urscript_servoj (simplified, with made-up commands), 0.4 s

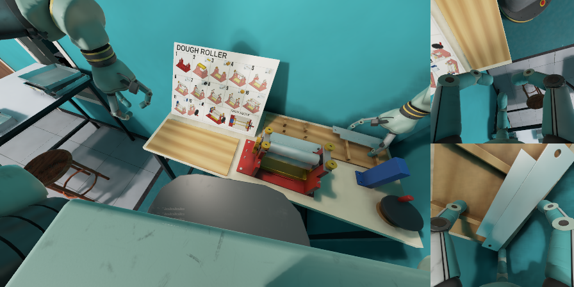R joints 81 56 -82 51 -127 104 157, 555 -554 32, 3 -1 -100, 97 -24 3, 133, tips 0 -75 146, 65 37 147, -64 37 147. L joints 134 62 -122 120 -103 105 -159, 391 326 198, 0 -1 -100, -100 -5 0, 35, tips 0 26 133, 22 -13 132, -22 -13 133. Torso joints 310. Base. Camera 96 12 514, 56 10 -82, 18 -98 0
right: servoj([1.4215, 0.9693, -1.4311, 0.8976, -2.2183, 1.8099, 2.7393])
right: rq_move(16)
right: set_thumb([0.000, -0.075, 0.146])
right: set_index([0.065, 0.037, 0.147])
right: set_middle([-0.064, 0.037, 0.147])
left: servoj([2.3432, 1.0849, -2.1377, 2.0876, -1.7934, 1.8386, -2.7753])
left: rq_move(191)
left: set_thumb([0.000, 0.026, 0.133])
left: set_index([0.022, -0.013, 0.132])
left: set_middle([-0.022, -0.013, 0.133])
set_torso([0.310])
set_base([0.000, 0.000, 0.0000])

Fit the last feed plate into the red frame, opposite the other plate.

right: servoj([1.4127, 0.9680, -1.4269, 0.8970, -2.2162, 1.8002, 2.7438])
right: rq_move(30)
right: set_thumb([0.000, -0.070, 0.146])
right: set_index([0.061, 0.035, 0.147])
right: set_middle([-0.061, 0.035, 0.147])
set_base([0.000, 0.000, 0.0002])
